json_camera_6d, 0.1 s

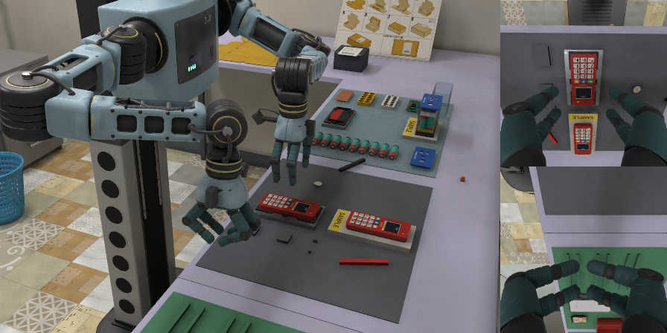R -51 135 937, -5 93 37, 92 19 -34, 7, tips 19 -12 110, 19 12 109, -19 12 109, -19 -12 109. L 92 6 1194, 1 88 47, 40 -44 81, 69, tips 19 43 131, 19 -42 131, -19 -42 131, -19 42 131. Base. Camera 1492, 0 -88 -48
{"right": {"position": [-0.051, 0.135, 0.937], "rotation": [0.383, -0.326, 0.864, 0.922, 0.191, -0.337], "gripper": 0.007, "thumb": [0.019, -0.012, 0.110], "index": [0.019, 0.012, 0.109], "middle": [-0.019, 0.012, 0.109], "ring": [-0.019, -0.012, 0.109]}, "left": {"position": [0.092, 0.006, 1.194], "rotation": [-0.918, -0.177, 0.355, 0.396, -0.435, 0.808], "gripper": 0.069, "thumb": [0.019, 0.043, 0.131], "index": [0.019, -0.042, 0.131], "middle": [-0.019, -0.042, 0.131], "ring": [-0.019, 0.042, 0.131]}, "base": [0.000, 0.000, 0.000]}

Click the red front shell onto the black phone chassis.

{"done": true}
